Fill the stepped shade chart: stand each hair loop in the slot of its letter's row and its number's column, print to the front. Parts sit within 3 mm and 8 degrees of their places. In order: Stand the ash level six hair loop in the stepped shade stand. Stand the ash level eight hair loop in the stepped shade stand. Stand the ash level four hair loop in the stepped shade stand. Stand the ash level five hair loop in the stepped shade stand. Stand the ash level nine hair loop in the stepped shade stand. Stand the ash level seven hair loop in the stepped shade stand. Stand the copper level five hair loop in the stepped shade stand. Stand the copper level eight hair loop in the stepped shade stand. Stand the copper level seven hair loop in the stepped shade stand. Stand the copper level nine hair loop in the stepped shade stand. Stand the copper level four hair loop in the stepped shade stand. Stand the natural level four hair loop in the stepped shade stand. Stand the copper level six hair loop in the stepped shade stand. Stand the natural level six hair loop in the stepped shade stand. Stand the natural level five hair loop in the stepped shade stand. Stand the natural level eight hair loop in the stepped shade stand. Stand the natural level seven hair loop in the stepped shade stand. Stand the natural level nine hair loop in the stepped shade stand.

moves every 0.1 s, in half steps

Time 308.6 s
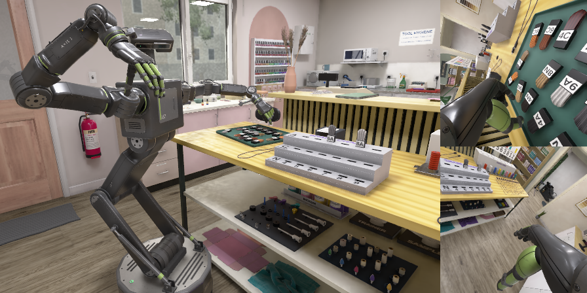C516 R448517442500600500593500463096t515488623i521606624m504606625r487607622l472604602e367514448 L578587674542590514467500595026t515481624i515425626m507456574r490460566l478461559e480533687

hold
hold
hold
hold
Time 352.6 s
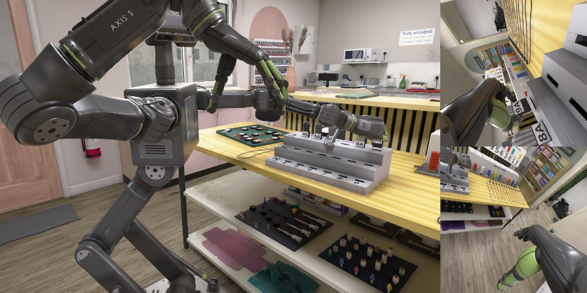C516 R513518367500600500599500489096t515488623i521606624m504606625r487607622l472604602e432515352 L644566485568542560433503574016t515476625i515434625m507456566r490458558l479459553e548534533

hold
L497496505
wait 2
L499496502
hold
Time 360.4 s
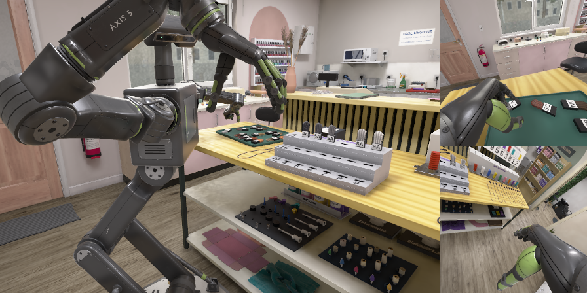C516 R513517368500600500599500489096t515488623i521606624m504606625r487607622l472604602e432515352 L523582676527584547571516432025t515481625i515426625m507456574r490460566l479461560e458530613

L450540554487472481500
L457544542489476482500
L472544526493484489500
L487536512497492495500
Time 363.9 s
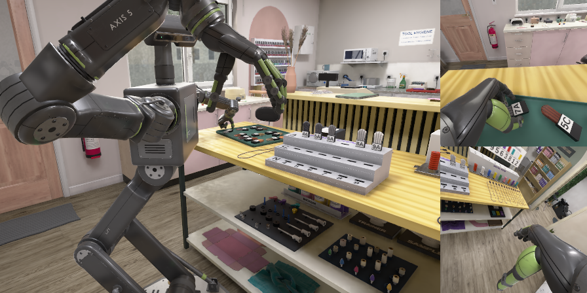C516 R513517368500600500599500489096t515488623i521606624m504606625r487607622l472604602e432515352 L515596685531584545583500444025t515481625i515426625m507456574r490460566l479461560e459532613

L500520498
L501516498
L502510500t500494500i500504500
L502504500
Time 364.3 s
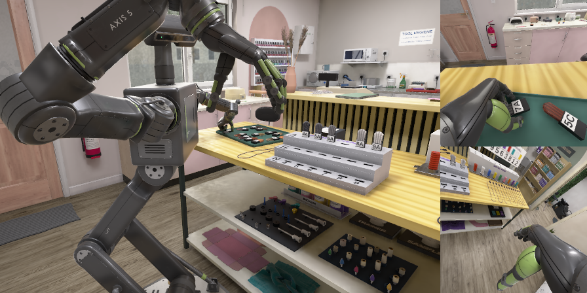C516 R513517368500600500599500489096t515488623i521606624m504606625r487607622l472604602e432515352 L515600685531584545582500443025t515481625i515426625m507456574r490460566l479461560e461532613

L501500498i500504500
L501500498t500495500i500504500
Lt500496500i500504500
Lt500500499i500502500
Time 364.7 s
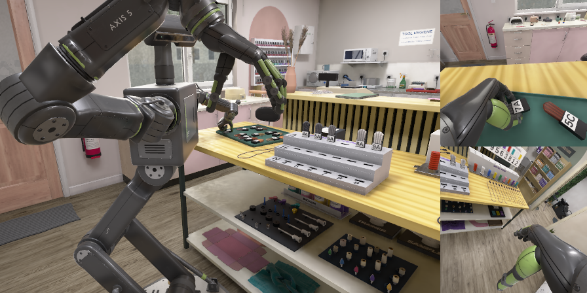C516 R513517368500600500599500489096t515488623i521606624m504606625r487607622l472604602e432515352 L515600685531584545583500443016t515474625i515430625m507456574r490460566l479461560e461532613

Lt500496499i500504499r500500499l500500499
Lt500492498i501508498m500500497r500500497l501500497
Lt500494499i500504499
L501496498m500500497r500500497l501500497
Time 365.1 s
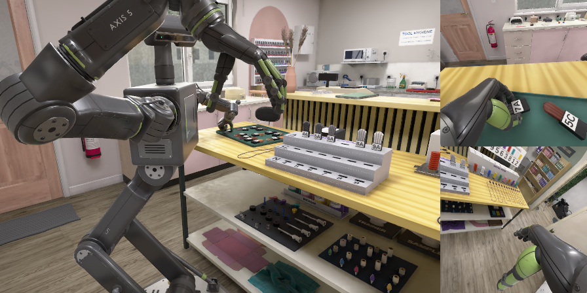C516 R513517368500600500599500489096t515488623i521606624m504606625r487607622l472604602e432515352 L515601685531584545582500443015t515474624i515431625m507456571r491460564l479461557e461532613

L505478495501504504500m500500497r500500497
L510460489504508507500i501504499m500500497l500499498
L516450475509516512500r499499498
L523446463515524519500
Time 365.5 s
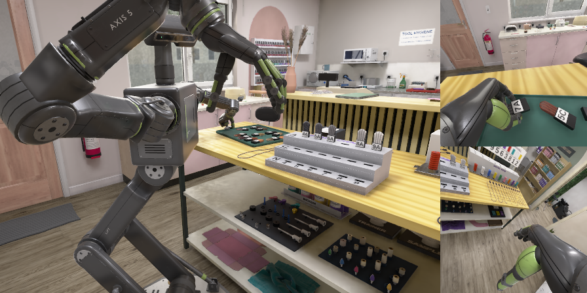C516 R513517368500600500599500489096t515488623i521606624m504606625r487607622l472604602e432515352 L517592681529584546577508436015t515474624i515431625m507456568r490459561l479460555e458531613

L533450452518528520500i501505499m500500499r500499498l500499499
L540460446518528520500t501493499i501506499m500500498r500499498l500499498
L543468443518528520500t501492499i501507499r500499498
L547472440518528520500t501491498i501509498m500500497r500499498l500499498
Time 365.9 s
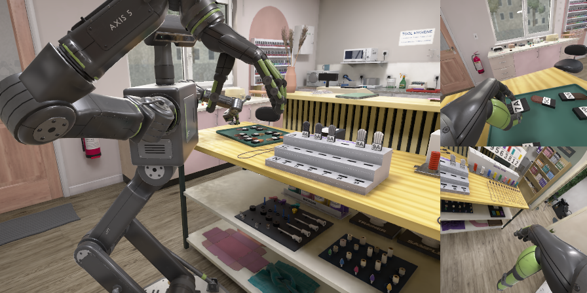C516 R513517368500600500599500489096t515488623i521606624m504606625r487607622l472604602e432515352 L526584670526582551559529424014t515473624i516431625m507456566r490458559l479459553e457529612

L548474436516528521500t501490498i501510498r500499498l500499498
L547474434515526519500t500494499i500507499m500499498r500499498
L547476434517526518500t500496499i500505499m500499500r500500499
L550478431518528520500r500500501l500501501
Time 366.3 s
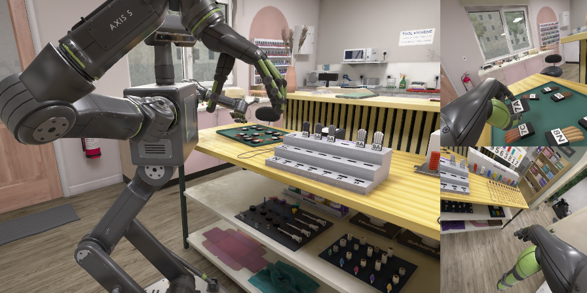C516 R513517368500600500599500489096t515488623i521606624m504606625r487607622l472604602e432515352 L536578655525579556536546419015t515473625i515431625m507455564r490458557l478458552e461529613

L552478429518528520500m500500502
L554476428517528518500t501495499i501504499l501501502
L554476428515528519500t501494499i501505499
L553478426516528521500t501495499i501504499r500501501
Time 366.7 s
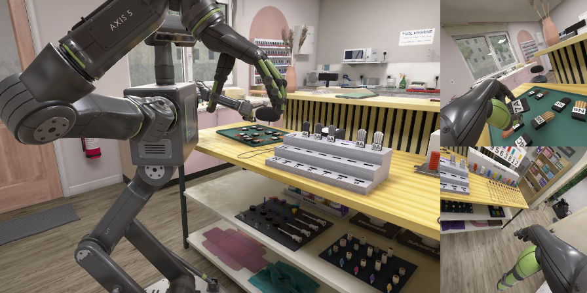C516 R513517368500600500599500489096t515488623i521606624m504606625r487607622l472604602e432515352 L548573640526576560511560420015t515473625i515431625m507456566r490458559l479459553e468530613

L555478424518528520500
L556478421517528518500
L558478421517528518500
L558478419517528518500
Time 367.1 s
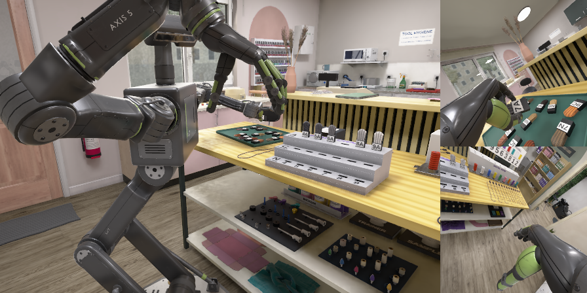C516 R513517368500600500599500489096t515488623i521606624m504606625r487607622l472604602e432515352 L559569625527572564488568428015t515473624i516431625m507456566r490459559l479459554e478534613

L558476419517528518500
L559476417517528518500
L559476417517528518500
L559478415517528518500e563510480
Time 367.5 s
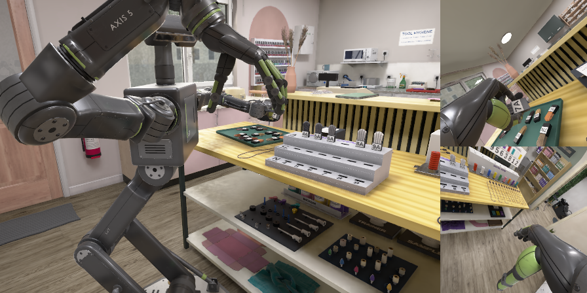C516 R513517367500600500599500489096t515488623i521606624m504606625r487607622l472604602e432515352 L574563604531567567461574444015t515473624i516431625m507456566r490459559l479459554e491538610

L558478413519530518500e564502475
L558476413519530518500e559504474
L558478413518528520500
L558480413517528518500
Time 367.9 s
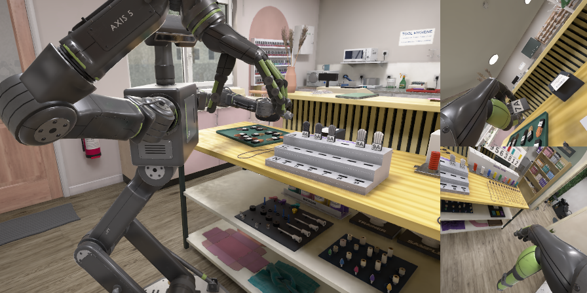C516 R513517367500600500599500489096t515488623i521606624m504606625r487607622l472604602e432515352 L585559587536563569443573463015t516473624i516431625m507456566r490459559l479459554e505539604

L556480413517528518500
L554478414517528518500
L554480412517528518500e555488459
L552480414517528518500
